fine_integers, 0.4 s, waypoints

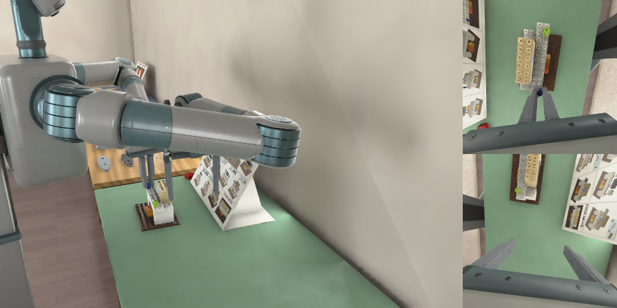R 403 -157 175, 1 0 -100, 97 -26 1, 128. L 386 151 93, 0 0 -100, -100 0 0, 14. Base. Camera -115 -1091 675, 54 77 -34, 82 -58 0
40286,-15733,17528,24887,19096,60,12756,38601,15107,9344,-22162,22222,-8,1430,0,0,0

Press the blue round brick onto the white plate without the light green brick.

40210,-15787,17576,24853,19247,-30,12800,38752,15175,8876,-22102,22344,6,47,-20,-52,-3
